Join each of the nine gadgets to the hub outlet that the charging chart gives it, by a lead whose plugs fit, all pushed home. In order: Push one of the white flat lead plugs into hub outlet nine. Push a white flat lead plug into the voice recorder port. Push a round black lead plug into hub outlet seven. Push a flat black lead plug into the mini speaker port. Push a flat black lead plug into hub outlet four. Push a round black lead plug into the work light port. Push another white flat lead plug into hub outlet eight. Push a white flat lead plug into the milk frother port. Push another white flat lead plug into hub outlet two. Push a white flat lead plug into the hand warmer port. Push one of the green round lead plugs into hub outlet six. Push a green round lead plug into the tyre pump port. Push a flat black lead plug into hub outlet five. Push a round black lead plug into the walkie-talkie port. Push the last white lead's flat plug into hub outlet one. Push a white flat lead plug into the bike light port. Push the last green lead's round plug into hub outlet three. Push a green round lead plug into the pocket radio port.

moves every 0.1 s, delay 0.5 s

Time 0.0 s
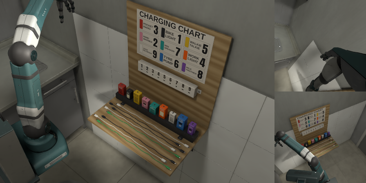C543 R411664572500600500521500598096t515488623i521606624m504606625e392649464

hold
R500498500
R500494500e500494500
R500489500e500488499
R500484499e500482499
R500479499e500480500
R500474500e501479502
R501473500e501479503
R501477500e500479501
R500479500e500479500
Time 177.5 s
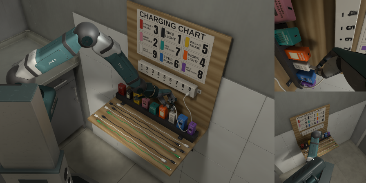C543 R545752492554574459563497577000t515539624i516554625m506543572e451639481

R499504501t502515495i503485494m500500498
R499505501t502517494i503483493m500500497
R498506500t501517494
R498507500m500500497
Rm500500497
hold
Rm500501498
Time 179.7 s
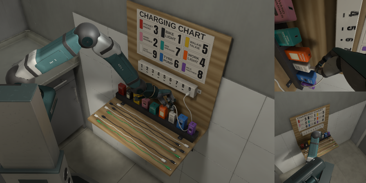C543 R545753493554573460563496577000t517542624i520551625m506545563e452640481

hold
R500509499
hold
hold
hold
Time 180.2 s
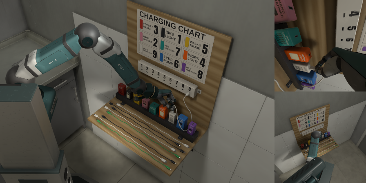C543 R545753493555573460563496577000t517542624i520551625m506545563e452640481

R499508499t500512495i500487494m500500501
R500506498t499501498i498497497m500499505
R501504498t499489500i498510500m500498508
R502501498t499485501i498515501m500500506
R502498499t500485501i497516501m500500503
R501495500t500491501i498510501m500500502
R498495501t500497500i499503500m500500502
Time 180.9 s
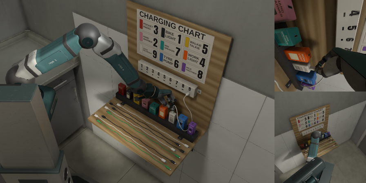C543 R546753493555573460563496577000t517542624i520551625m506545563e452640481

R496495502t500501500i500499500m500500502
R494492504500499500500m500500502
R491488505501500500500m500500502
R484487504505503501500
R476490500510507503500
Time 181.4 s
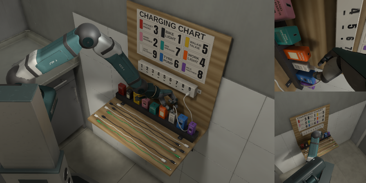C543 R546752492554574459563497577016t515526624i515568625m506544571e452640481

R467499489517514505500
R462508479523521507500
R460514474526525508500
R461515474525525507500
R468513478520521505500
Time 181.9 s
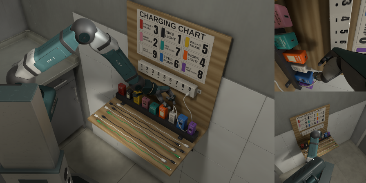C543 R542747494553575461564495577014t515526624i516568625m506543574e448634481

R478509483515516503500
R489505491508508502500
R496502496502503501500
hold
hold
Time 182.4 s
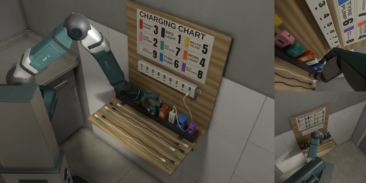C543 R521752486532592480588478542014t515526624i516567625m506544574e444628476

hold
B497500505
B492500512
B487500522
R500500499 B481499531
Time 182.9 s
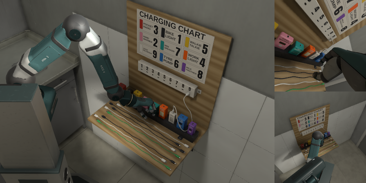C543 R515754482527596489594476526014t515526624i516567625m506544574e444627474

R500500501 B476499540
B471499547
R500500500500500500500 B466498554
B462498562
B458497567
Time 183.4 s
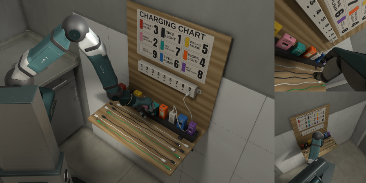C543 R513754484528596490592476530014t515526624i516567625m506544574e443627473

R500500500 B455497572
B452497576
R500500500 B450496579
B449496582
B448496582
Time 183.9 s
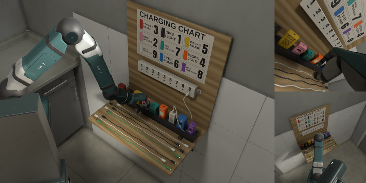C543 R506754492529596495585476548014t515526624i516567625m506544574e440627468

B448496582
B448496583
B449496581
B451496578
B453496575
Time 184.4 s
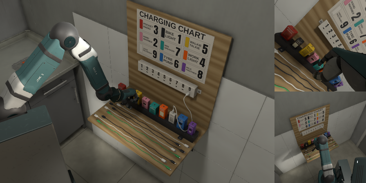C543 R493754502529596504567476570014t515526624i516567625m506544574e436627460

B456497569
B459497563
B463497558
B468498551
B472498543
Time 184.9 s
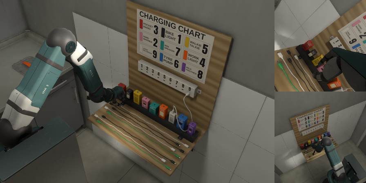C543 R477754507526596513543476587014t515526624i516567625m506544574e435627450

R500500500 B477498536
B482499527
B488499517
B494499511
R500500500
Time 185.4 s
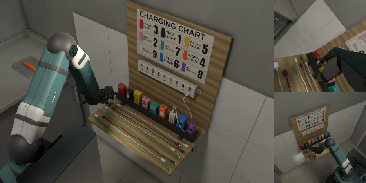C543 R465754507523596518523476594014t515526624i516567625m506544574e437627442

hold
hold
R507512509499507509500t500504500i500495500 B500500500
R514524519498515517500
R518530523497518520500t500504500i500495500
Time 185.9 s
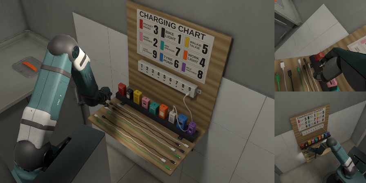C543 R462754506522596520516476596014t515526624i516567625m506544574e439627439

R518530522497519520500t500503500i500495500
R517529521497520519500t500503500i500495500
R516527520497519517500t500503500i501494500
R511517513498512510500t500504500
R505506504t500504500i500498500
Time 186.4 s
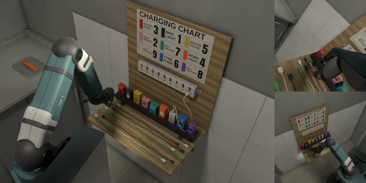C543 R465761511509598516532482593009t515530624i516563626m506544574e441632442

Rt500504500
Rt500501500i500497499
R500501499500500500500t500502500i500499500
R501508499501502501500
R502515498502504502500i500501500
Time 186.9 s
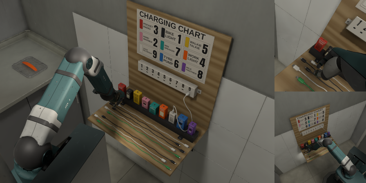C543 R471774521485598511560500580000t515534624i516556626m506544574e447646449

R502521498502505503500
R500524499502504503500
R495518504502502502500
R489509509502501502500
R486503512502500502500
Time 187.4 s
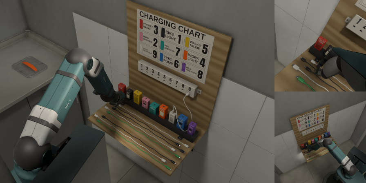C543 R471776520485598513562499579000t516538624i516555626m506544574e447647449

R485503513502499502500
R484503514t501498501
R483503514502499502500
R482503513502499502500t501497501
R482503513502499502500
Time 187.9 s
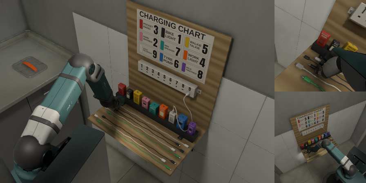C543 R469783522481597517566500575000t515539624i516555625m506544574e448655452

R482503514502499502500t502496501
R482503514501499502500
R483504513501500502500t502496501
R483506513502500502500
R486508510502500502500t501496501
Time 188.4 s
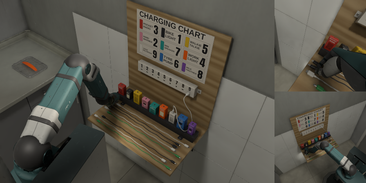C543 R461783529478596520564499576000t514540624i516556625m506544574e443657455

R489509507t501495502
R495504505t500500501
R498500501t499502499
Rt499503499
hold
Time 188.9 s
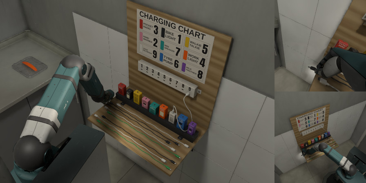C543 R452784536474594522564499577000t516538624i516556625m506544574e439660457

R500500500500500500500
R500499500
Rt500494500i499507500
Rt500490500i499510500
hold
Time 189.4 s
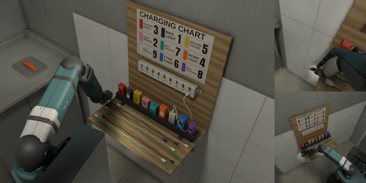C543 R450786538473594523564499577000t515538624i516556625m506544574e437662458

hold
hold
hold
hold
hold
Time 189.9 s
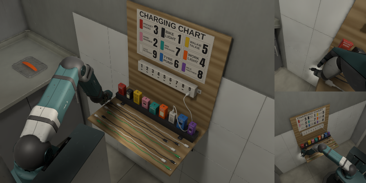C543 R450786538473594523564499577007t515531624i516563625m506544574e437662458

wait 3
R499503501
R497507501501501501500
R496508501
R496507501501501501500
R498505501
hold
hold
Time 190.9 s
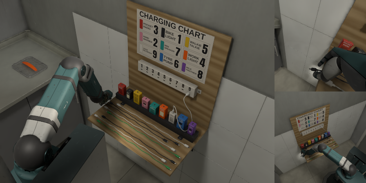C543 R450786538473594523564499577012t515528624i515565625m506544574e437663458

hold
Rt500505500i500495500
hold
Rt500505500i500495500
Rt500504500i501495500
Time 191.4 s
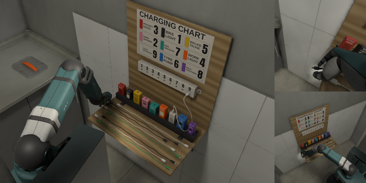C543 R449789539472593524565499576012t515528624i515565625m506544574e437666459

Rt500504500i501495500
Rt500504500i501495500
Rt500501500i500498500
Rt500504498i500495498m500500499
Rt501508497i501492497m500500497
Rt501511496i502490496
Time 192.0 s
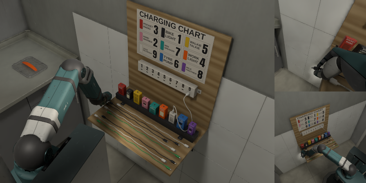C543 R449789539472593525565499576002t515534624i516559626m506544574e437666459

Rm500500497
Rm500500497
Rt501510497m500500497
Rm500500497
hold
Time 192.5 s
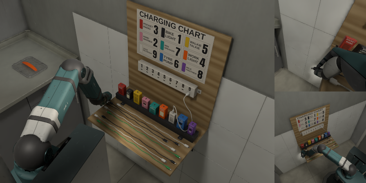C543 R449789539472593525565499576000t515536624i516556625m506544572e437666459

Rm500500497
hold
Rm500500497
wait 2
R500495500t502512496i502489496m500501498
R499489500i502488496
R499482500
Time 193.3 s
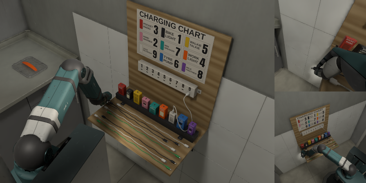C543 R449789539472593525565499576000t515536624i517556625m507544566e437666459

R500475499499500500500
R504464496498501500500i501488495
R509456492496502501500t502512496
R513449488494503502500
R516445485493503502500
R518443483493504502500
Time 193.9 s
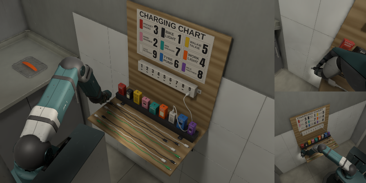C543 R449785539472593525565499576000t515536624i517556625m507545563e436662458

R519443483493504502500
R519442484492504502500
R519443484492504502500
R519443483493504502500
R520443483493504502500
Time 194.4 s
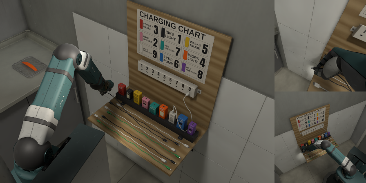C543 R454761534471594519568506574000t515536624i516556625m507545563e437641449

R520442483493505503500
R521443483494505503500
R521443483495505502500
R522444483495505502500
R522443483494505502500
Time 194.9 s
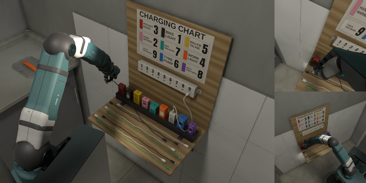C543 R464731525468594510572517567000t515536624i516556625m507545563e437622434

R522443483494505503500
R522444483495505502500
R522444483495505502500
R522443483495505503500
R521444482495505503500
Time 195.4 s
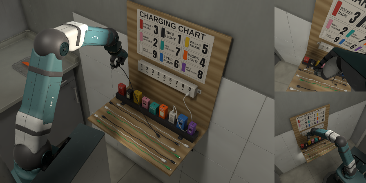C543 R474701515465594505577526558000t515536624i516556625m507545563e437611420

R519447480495505503500
R514452477496504503500
R503465473497503502500
R492480469498502501500
R484491469
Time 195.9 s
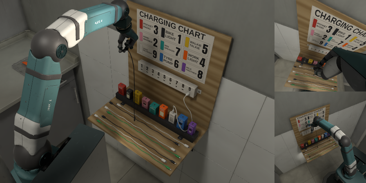C543 R485671506461592500581534547000t515536624i516556625m507545563e438608413

R481496470
R481499471
R482500471
R482500471
R481500471
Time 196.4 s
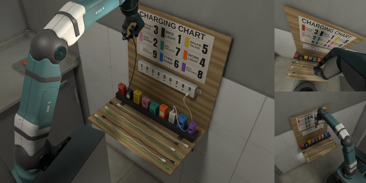C543 R489650493457590498583540540000t515536624i516556625m507545563e437606407

R481500471
R481500471
R481501471499501501500
R481504471
R483516474
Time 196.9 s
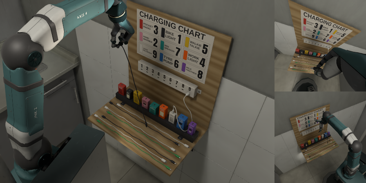C543 R478649477458591498583540539000t515536624i516556625m507545563e426599392

R486530478
R492544487
R498553496500500500500
R502557501
R502558501
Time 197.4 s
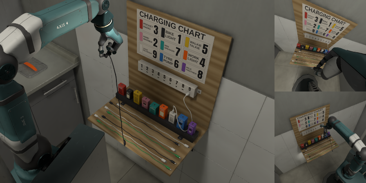C543 R468650462457590498583540538000t515536624i516556625m507545563e415598377

R502557500
R502557500
R502557501
R503557502501500499500
R506555505504500497500
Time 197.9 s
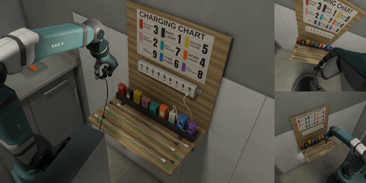C543 R464674456457590498583541538000t515536624i516556625m507545563e412598373

R511552511510501493500
R520539522519502486500
R528524530527502481500
R526512528526502482500
R520506521520502486500
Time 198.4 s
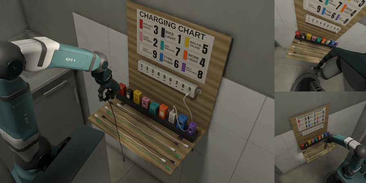C543 R465704457457590498583541538000t515536624i516556625m507545563e420598384

R512502511511501492500
hold
R501499500502500499500
hold
hold
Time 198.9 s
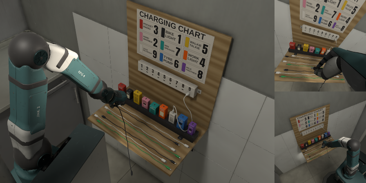C543 R475723469479594528590507544000t515536624i516556625m507545563e431601397

R501500501500500500500
hold
hold
B501500499
B504500494
